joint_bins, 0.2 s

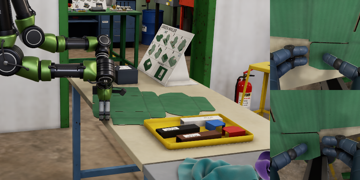R joints 5 -2 92 48 -88 91, 459 -153 802, 2 14 -99, -12 -98 -14, 26, tips 0 -23 129, 12 20 130, -12 21 130. L joints 12 10 77 46 -102 75, 504 214 802, -1 -14 -99, -12 -98 14, 26, tips 0 22 130, 12 -21 131, -12 -21 131. Torso joints 688. Base. Camera 204 -1837 1384, 21 94 -26, 98 -21 3

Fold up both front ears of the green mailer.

127 128 128 129 129 129 56 128 128 128 128 129 128 128 128 128 128 125 131 128 128 128 53 128 128 128 128 128 128 128 128 128 128 128 128 128
